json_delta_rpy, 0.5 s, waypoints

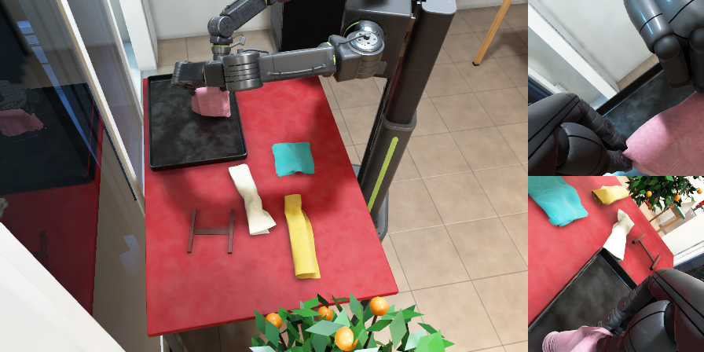R 499 51 130, 13 4 -99, -34 94 0, 0, tips 13 28 105, 21 40 105, 7 42 107, -9 36 47, -18 35 43. L 602 92 129, -2 -8 -100, -43 90 -7, 0, tips 12 -35 105, 21 -43 106, 5 -41 105, -9 -36 47, -18 -35 42. Base. Camera 158 1144 1161, 10 -58 -81, -98 -19 1

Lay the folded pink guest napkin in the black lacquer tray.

{"right": {"position": {"x": -31.9, "y": 89.7, "z": -62.9}, "rotation": {"roll": -7.2, "pitch": -2.7, "yaw": 0.0}, "thumb": {"thumb_x": 0.8, "thumb_y": 14.9, "thumb_z": -4.7}, "index": {"index_x": -2.8, "index_y": -5.6, "index_z": -2.3}, "middle": {"middle_x": -2.1, "middle_y": -7.3, "middle_z": -3.9}, "ring": {"ring_x": -0.2, "ring_y": 0.2, "ring_z": -0.3}, "little": {"little_x": 0.4, "little_y": -0.4, "little_z": 0.5}}, "left": {"position": {"x": -31.7, "y": 87.8, "z": -62.3}, "rotation": {"roll": -12.6, "pitch": -5.8, "yaw": 0.5}, "thumb": {"thumb_x": 2.1, "thumb_y": -14.1, "thumb_z": -4.8}, "index": {"index_x": -2.7, "index_y": 7.6, "index_z": -3.2}, "middle": {"middle_x": -0.5, "middle_y": 4.2, "middle_z": -2.3}, "ring": {"ring_x": -0.5, "ring_y": 0.5, "ring_z": 0.5}, "little": {"little_x": 0.5, "little_y": 0.4, "little_z": 0.3}}}
